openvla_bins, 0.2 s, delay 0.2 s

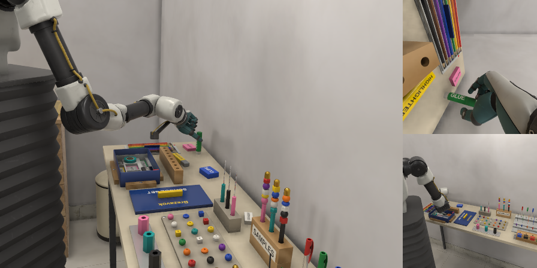R -17 11 1412, 68 57 47, -36 -30 89, 22, tips 15 21 124, 15 73 125, 6 43 74, -10 40 66, -21 39 60. Base. Camera 494, 5 -95 -29

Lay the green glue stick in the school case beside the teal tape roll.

128 128 128 128 128 128 58 128 128 128 128 128 128 128 128 128 128 128 128 128 128 128 128 128 128
